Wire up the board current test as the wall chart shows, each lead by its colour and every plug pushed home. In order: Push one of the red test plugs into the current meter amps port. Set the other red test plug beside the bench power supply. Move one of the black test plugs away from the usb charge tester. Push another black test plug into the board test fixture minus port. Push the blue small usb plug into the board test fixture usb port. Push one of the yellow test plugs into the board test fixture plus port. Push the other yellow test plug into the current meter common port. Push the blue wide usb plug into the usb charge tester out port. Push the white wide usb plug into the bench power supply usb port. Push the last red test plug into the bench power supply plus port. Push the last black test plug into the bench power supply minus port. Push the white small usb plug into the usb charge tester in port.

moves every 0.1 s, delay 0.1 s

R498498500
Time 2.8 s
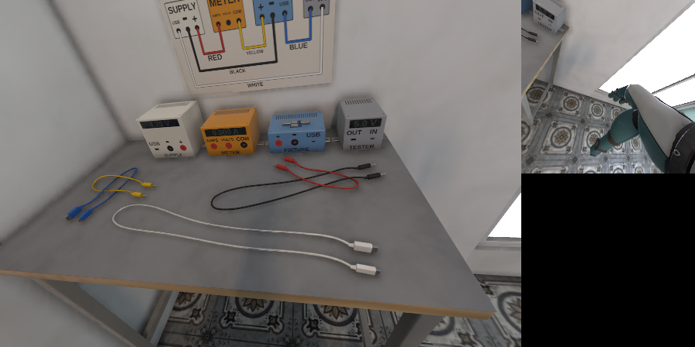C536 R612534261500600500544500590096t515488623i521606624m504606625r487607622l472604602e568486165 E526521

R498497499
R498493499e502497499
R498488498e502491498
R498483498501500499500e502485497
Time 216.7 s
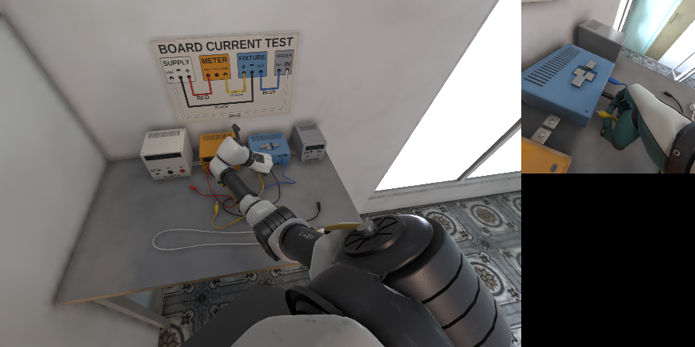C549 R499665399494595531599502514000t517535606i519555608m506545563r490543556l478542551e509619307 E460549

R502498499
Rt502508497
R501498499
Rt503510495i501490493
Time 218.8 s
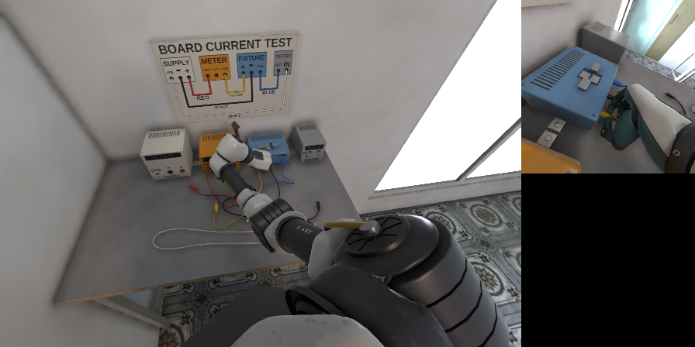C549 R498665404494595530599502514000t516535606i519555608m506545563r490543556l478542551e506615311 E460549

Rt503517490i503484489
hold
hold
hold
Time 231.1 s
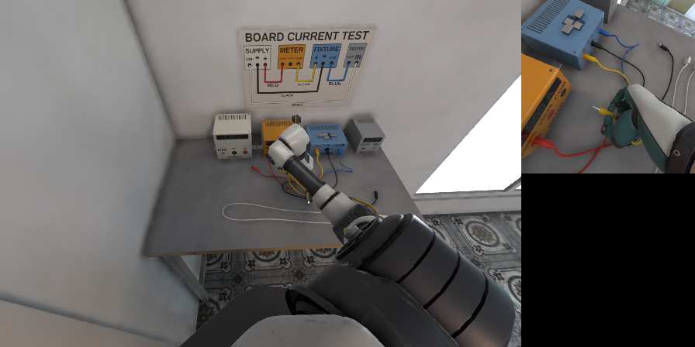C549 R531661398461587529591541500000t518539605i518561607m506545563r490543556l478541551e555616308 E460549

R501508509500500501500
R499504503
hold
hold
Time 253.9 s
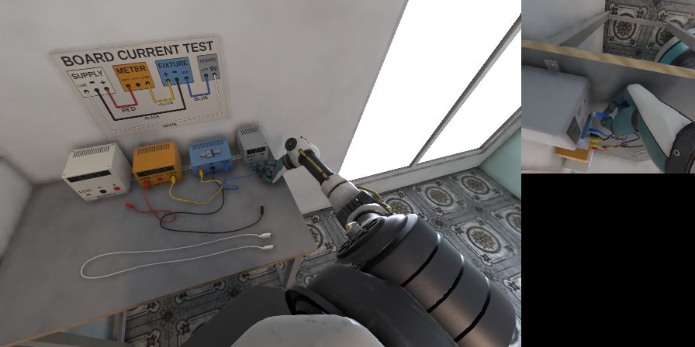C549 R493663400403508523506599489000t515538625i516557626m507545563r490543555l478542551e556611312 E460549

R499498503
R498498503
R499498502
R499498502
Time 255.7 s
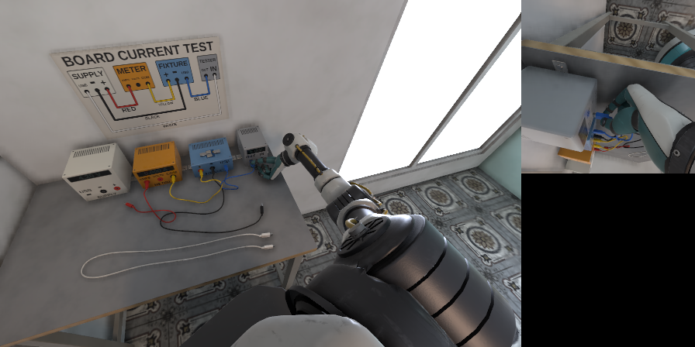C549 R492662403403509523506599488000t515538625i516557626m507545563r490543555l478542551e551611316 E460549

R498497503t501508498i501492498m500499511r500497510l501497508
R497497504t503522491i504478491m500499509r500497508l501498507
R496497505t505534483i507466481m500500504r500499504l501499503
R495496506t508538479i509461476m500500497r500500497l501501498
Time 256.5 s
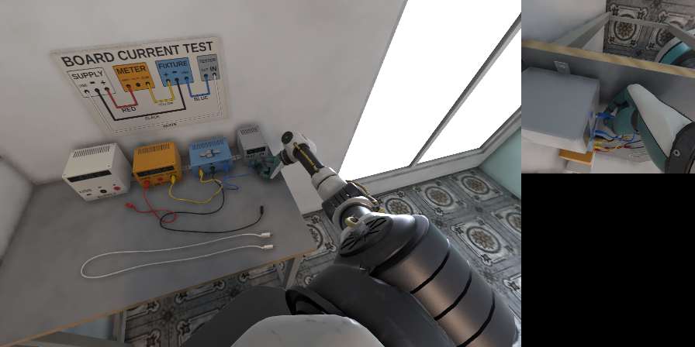C549 R492663405403509522507599488000t510542623i516558626m507544567r490541559l479540554e549610318 E460549

hold
Rt512533482m500501498r500501498l500501498
hold
R496494505500500500500
R496493506496501499500
R495492507493501498500
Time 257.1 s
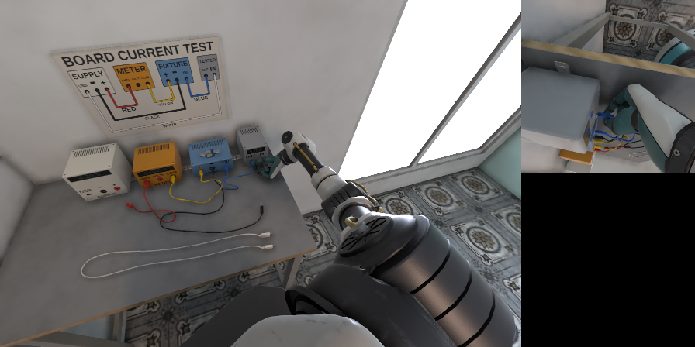C549 R492663405403510522507599487000t510542623i516558626m507545564r490542556l478541551e548610318 E460549

R495492508492501497500
R494492509494500498500
R494493509497501499500t514533482m500500499r499501499l500501500
R494494507499500500500t509534481
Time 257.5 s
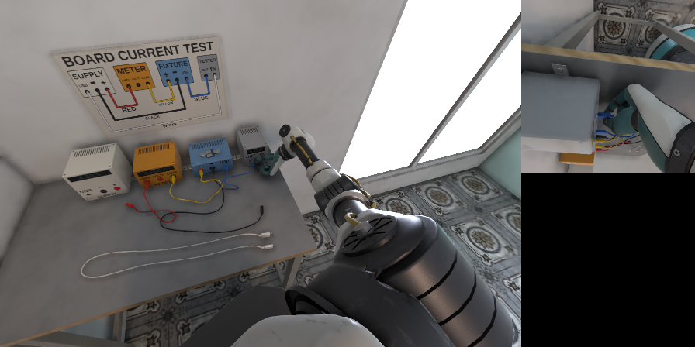C549 R491662406403516521510597476000t511543623i516559627m507545564r490542556l478541551e543607322 E460549

hold
hold
R495495505501501500500
hold
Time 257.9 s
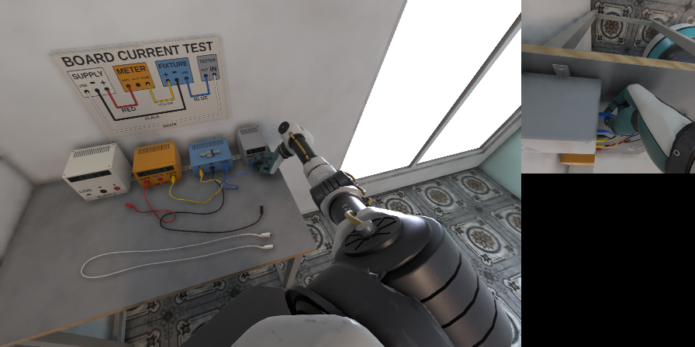C549 R491661406403516520511596474000t509544623i515559627m507545563r490543556l478542551e541606324 E460549

R495495504
hold
R495495505
R495495506
hold
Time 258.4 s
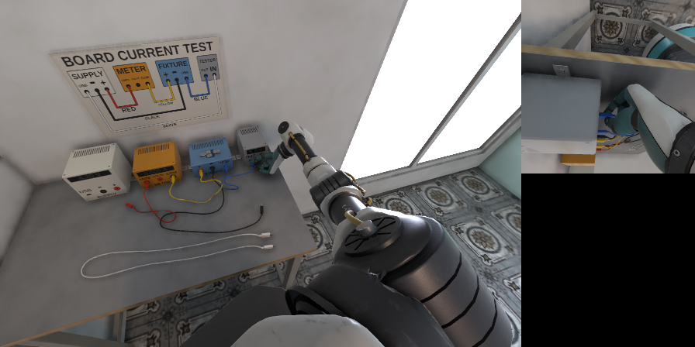C549 R491661407404517520511596473000t508544622i515559627m507545563r490543556l478542551e541606324 E460549

hold
Rt513531483
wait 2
R496496504502501501500t507517493i504477491
R497496502t499500500i500499500
R498497501t500498500i500502500
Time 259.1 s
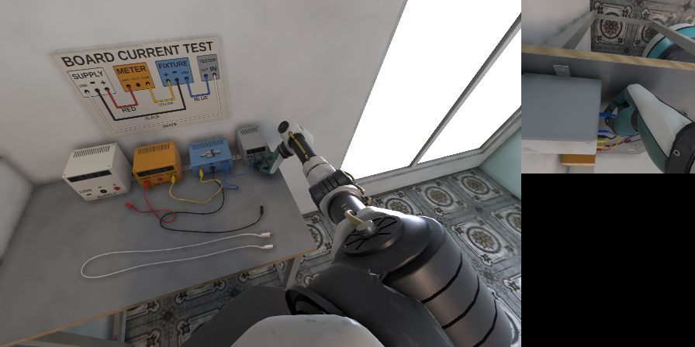C549 R491662407404517520511596473000t508544622i515559627m507545563r490543556l478542551e541606324 E460549

R499498499t500496500i499504499
Rt503488501i499507499m500500502r500499502l500499501
R501498497t507482501i500511498m500500504r501497503l501498505
R506497498t507485501i500506499m500499504r500498506l500499503
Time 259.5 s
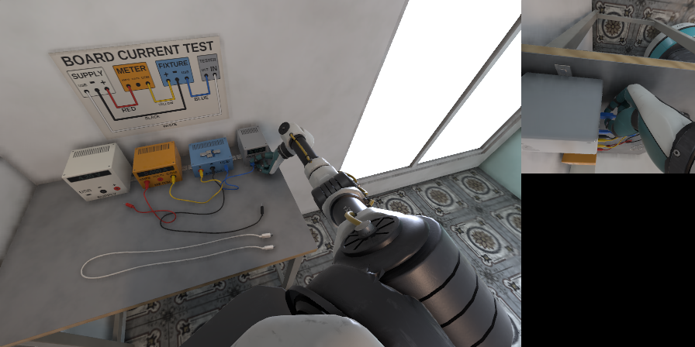C549 R491662406404516521510596475000t507539623i515564626m507545563r490543556l478542551e543607322 E460549

R512497499t504492501i500501499m500499507r500499504l501499505
R518496499t502498501i500498500m499499507l501499504
R520493498i500498500r500500502
R517480496r500500502l500499502
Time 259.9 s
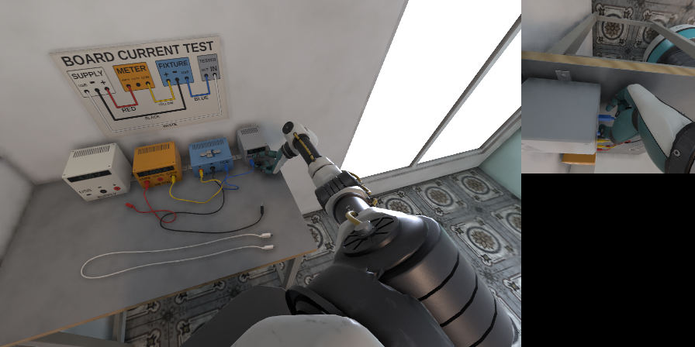C549 R496661406404516521510596475017t514525624i515570625m507543571r490540561l478540557e546606322 E460549

R511467492501499499500m500500502r500500502l500500502
R509458488504496497500r500500502
R508458484508491494500r500500502
R507473482513485491500r500500502
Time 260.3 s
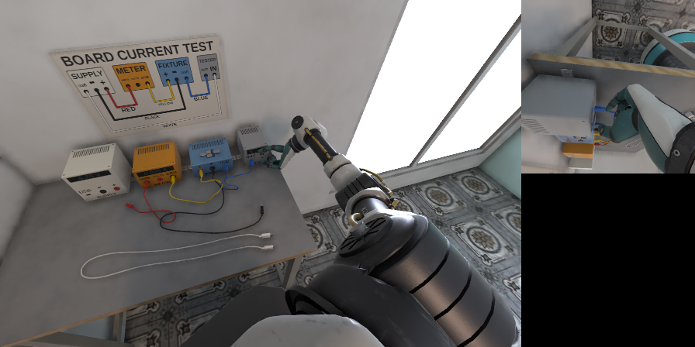C549 R501650404404518520513596477016t514525624i515569625m506543574r490540564l478539560e558604319 E460549

R504490481517481488500
R503501482519478487500
R502501483520477487500
R502501482520477487500
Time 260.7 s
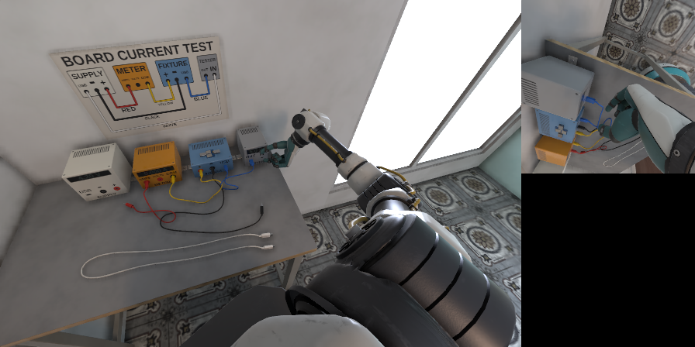C549 R503645396405531501531595503016t515525624i515569625m506543574r490540566l478539560e567601316 E460549

R502501481519477487500
R502502481518477487500
R502502481518476487500
R502502480518476487500
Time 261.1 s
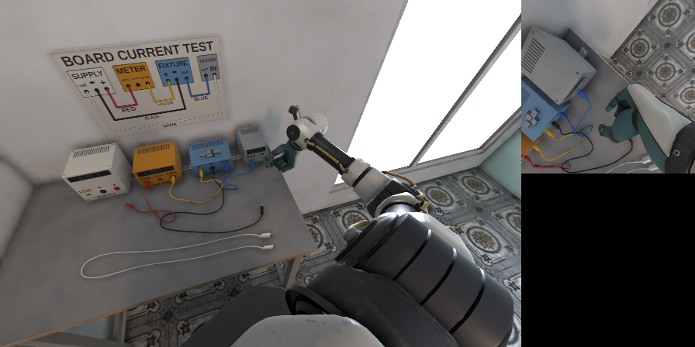C549 R505647389415550482540582540016t515525624i515569625m506543574r490540566l478539560e572601312 E460549

R501502480518477487500
R501502480517476487500
R500502479517476488500
R501502479517476488500
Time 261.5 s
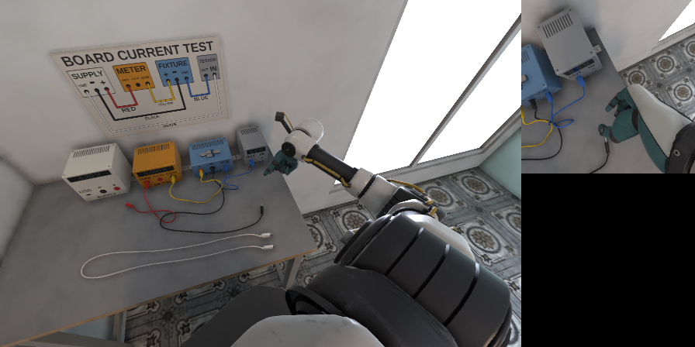C549 R507649380435571472535561572016t515525624i515569625m506543574r490540566l478539560e576602308 E460549

R501502479517476487500
R500503478517476486500
R500503477517477486500
R500504476517477486500
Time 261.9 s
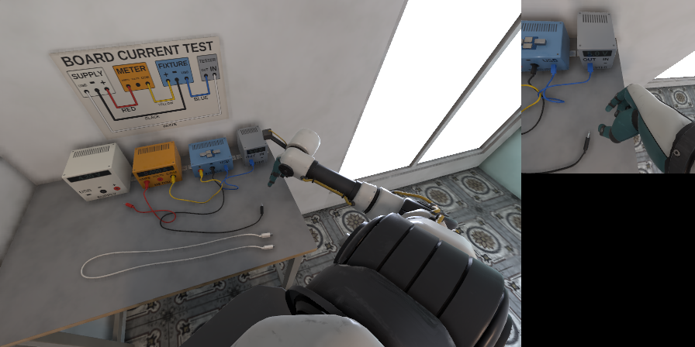C549 R508651372460588473515535592016t515525624i515569625m506543574r490540566l478539560e579605301 E460549

R500504476517477486500
R500504476517478486500
R501504477516480486500
R501503482513484489500
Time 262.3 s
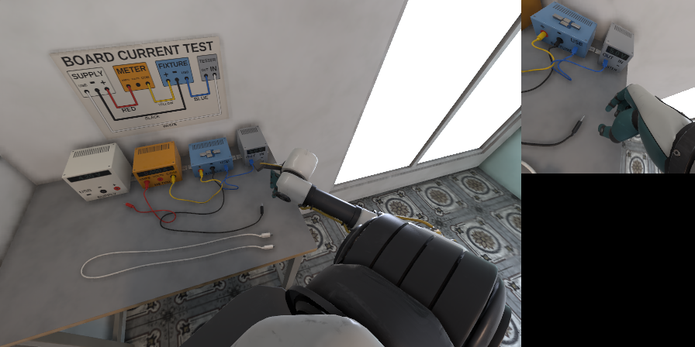C549 R510653363486598487488511599016t515525624i515569625m506543574r490540566l478539560e579612290 E460549

R500502487509489492500
R499501493505494496500
hold
R499499500500500499500
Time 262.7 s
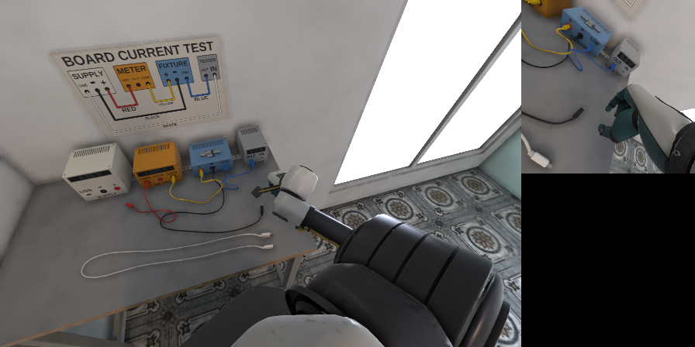C549 R511655358499600500472500596016t515525624i515569625m506543574r490540566l478539560e577617280 E460549

hold
R498499500
hold
hold
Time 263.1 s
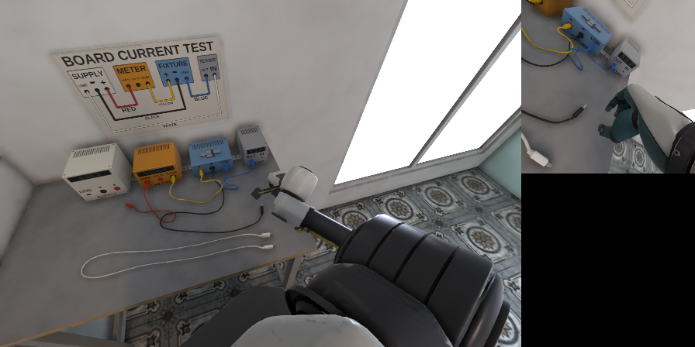C549 R511655358500600500472500596016t515525624i515569625m506543574r490540566l478539560e576618280 E460549

hold
hold
R498500501
R497500501
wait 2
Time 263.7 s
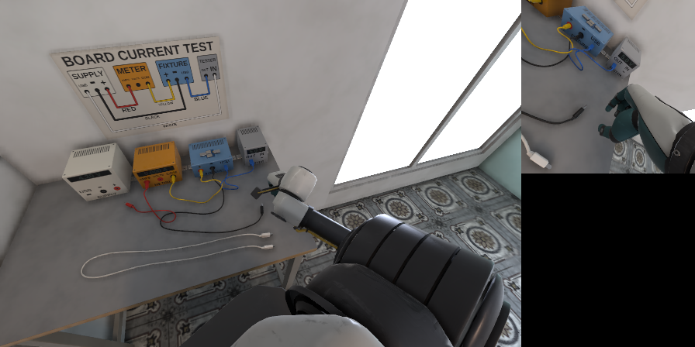C549 R511655358500600500472500596016t515525624i515569625m506543574r490540566l478539560e575618280 E460549

hold
B499503498
B494512491
B489523481
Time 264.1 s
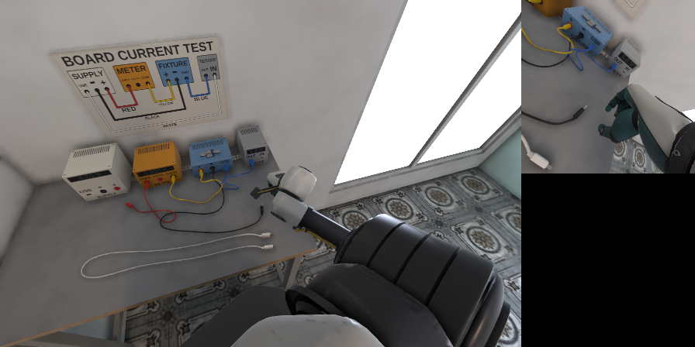C549 R510655358500600500472500596016t515525624i515569625m506543574r490540566l478539560e575618279 E460549

B485533473
B482538470
B482539470
R500500500 B485533474
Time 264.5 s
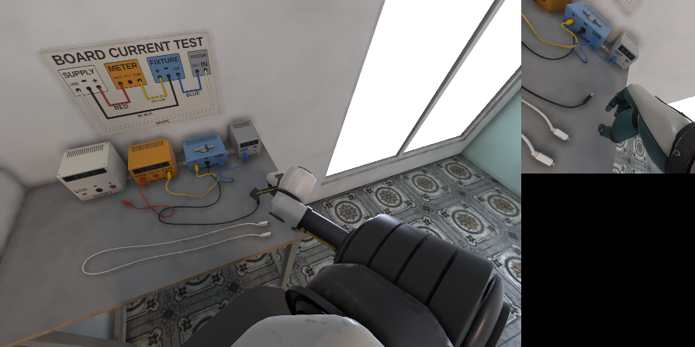C549 R510655357500600500472500596016t515525624i515569625m506543574r490540566l478539560e574619278 E460549

B489524481
B495510491
hold
hold
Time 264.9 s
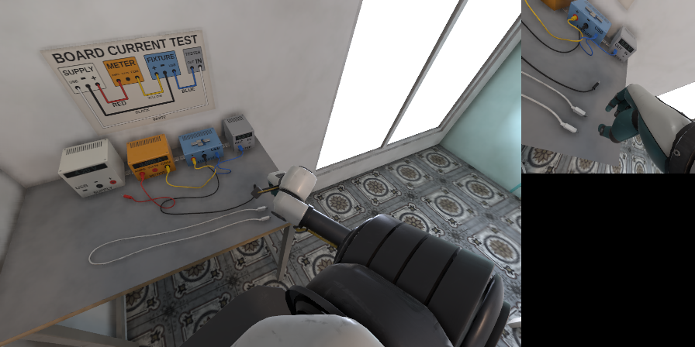C548 R511655360500600501472500596016t515525624i515569625m506543574r490540566l478539560e577618283 E460549

hold
hold
hold
hold
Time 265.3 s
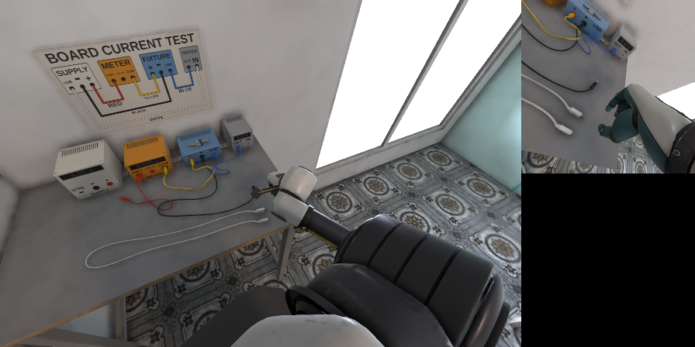C549 R511655358500600500472500596016t515525624i515569625m506543574r490540566l478539560e575618279 E460549

hold
hold
R499504501t500503500i500497500
R499508501t501507499i501494499m500501499l501500499
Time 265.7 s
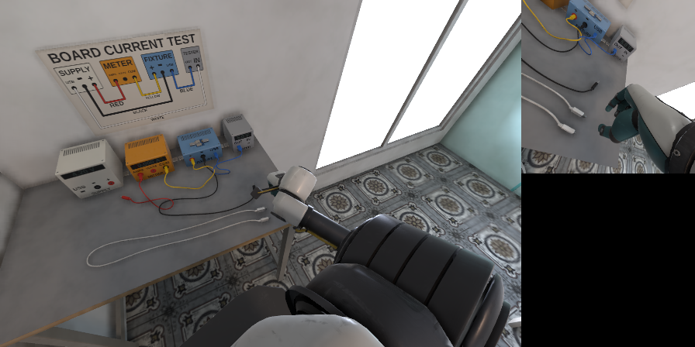C549 R511655358500600500472500596016t515525624i515569625m506543574r490540566l478539560e576618280 E460549

R498506500t500502500i500497500m500501500
Rt501508498i501492498m500500499r500500499
Rt500499500i499502500m500500501r500500501
Rt500498501i499502501
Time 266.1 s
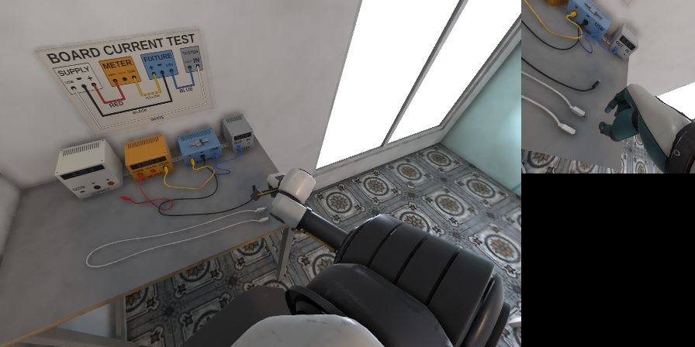C549 R511657359500600500472500596009t515530624i516564625m506544574r490540566l479539559e574620278 E460549

Rr500500501l500500501
hold
Rt500499500
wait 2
R486506496500501500500
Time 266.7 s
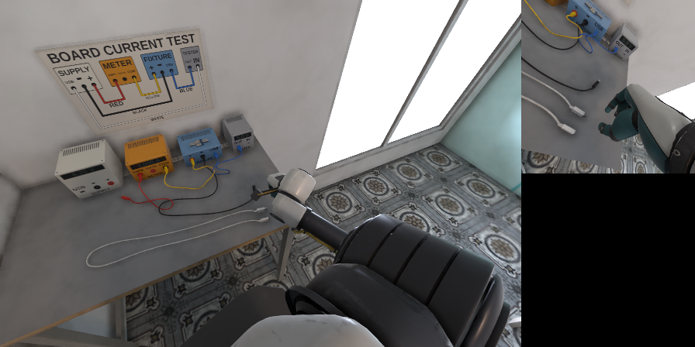C549 R511657359500600500472500596012t515528625i515566626m506544574r490540567l479539560e574620278 E460549

R474512491500503500500
R468514489
R472512491500502500500
R482511495
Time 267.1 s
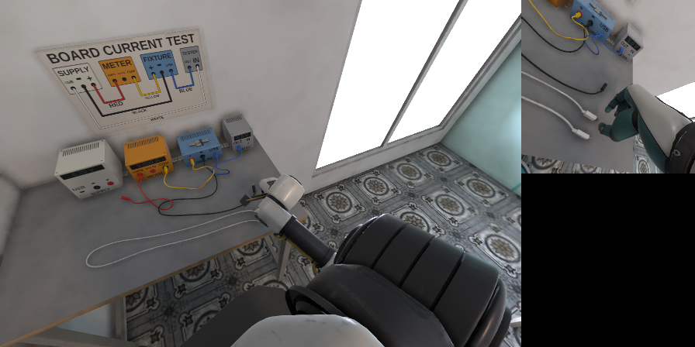C549 R503661356500600500475500597013t515528625i515566626m506544574r490540567l479539560e557630270 E460549

R491510497500501500500
R497510498
R498509499
R499506499
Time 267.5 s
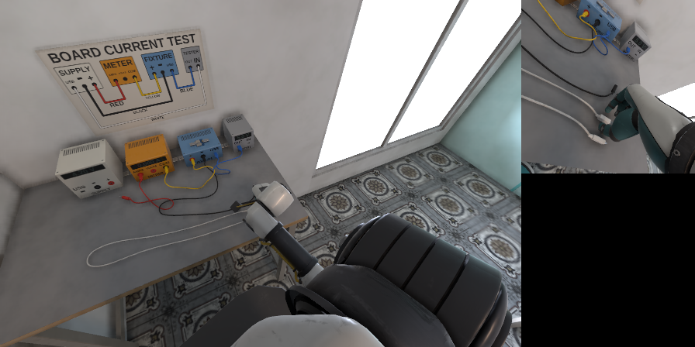C549 R498666355500600500476500597013t515528625i515566626m506544574r490540567l479539560e549633266 E460549

hold
hold
Rt500506500i501493500
hold
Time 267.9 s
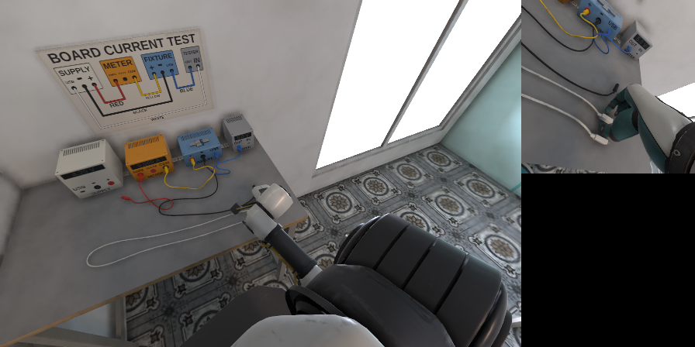C549 R498668355500600500476500597013t515528625i515566626m506544574r490540567l479539560e548633266 E460549

Rt500506500i501493500
Rt500505500i501492500
Rt500505500i501493500
Rt500505500i501491499
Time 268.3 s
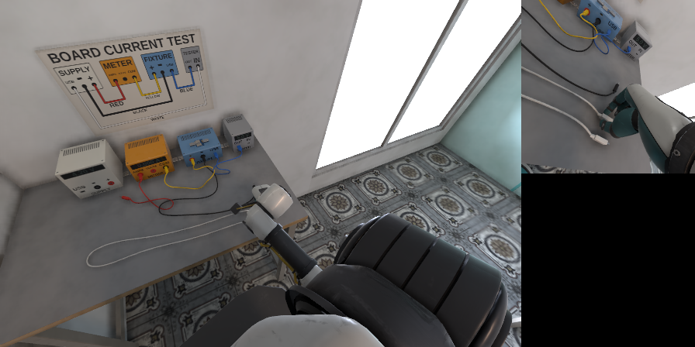C549 R498668355500600500476500597002t515535625i516559627m506544574r490540567l479539560e548633265 E460549

R499500499t500502500i501494499
R499497499t500506498i501491497m500500499r500500499l500500499
R499493499t501512496i502486495m500500497r500500497l500500497
R499487500t502517493i503484493l501500497
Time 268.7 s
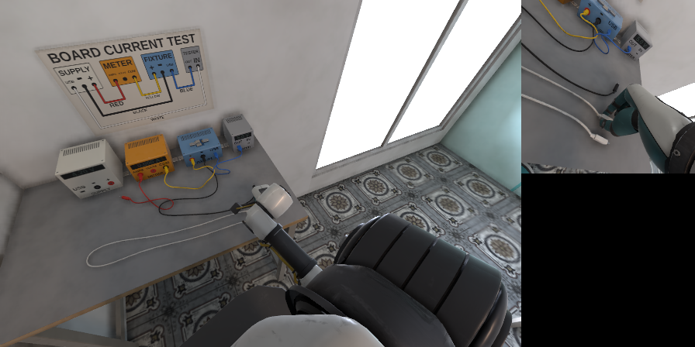C549 R498667354500600500476500597000t515535625i516555626m506544574r490540566l479539559e548633265 E460549

R499483500m500500497r500500497
R499483500t502516494m500500497r500500497l501501497
R499485500t502514495m500500497r500500497
R499491500i502484494m500500497r500500497
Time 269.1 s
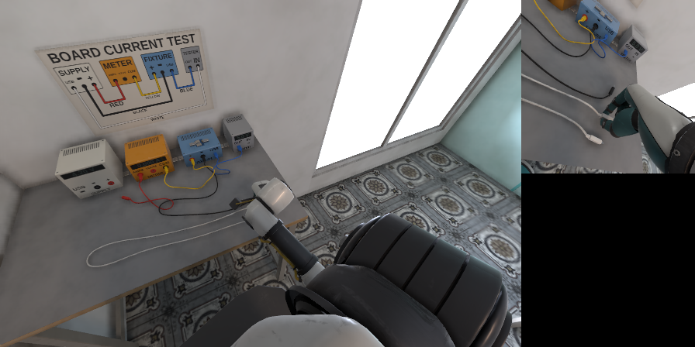C549 R498661354500600500476500597000t515537624i517555626m506544570r490540562l479540556e549633267 E460549

Rm500500497r500500497l500500498
hold
Rm500500497r500501497l500500498
hold
Rm500500497l500501498 B501502503
